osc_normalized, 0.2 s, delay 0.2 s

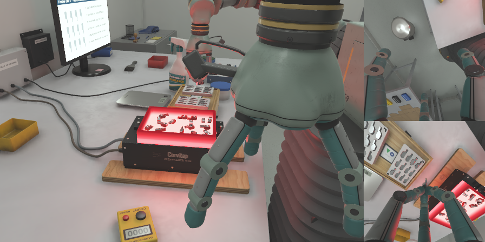R 463 -335 209, 0 2 -100, -2 100 2, 0, tips 0 -7 147, 7 6 148, -6 3 147. L 398 390 326, 0 0 -100, 0 -100 0, 142, tips 0 82 147, 71 -41 147, -71 -41 147. Base. Camera 477 626 517, 4 -89 -45, -100 -5 2

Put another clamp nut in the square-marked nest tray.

[-0.028, -0.110, -0.180, -0.004, 0.003, -0.256, 1.00, 0.000, 0.000, 0.000, 0.000, 0.000, 0.000, 0.000, 0.000, 0.000, 0.000, -0.002, 0.001, 0.000, 0.000, 0.000, -1.00, 0.000, 0.000, 0.000, 0.000, 0.000, 0.000, 0.000, 0.000, 0.000, 0.000, 0.000, 0.000]
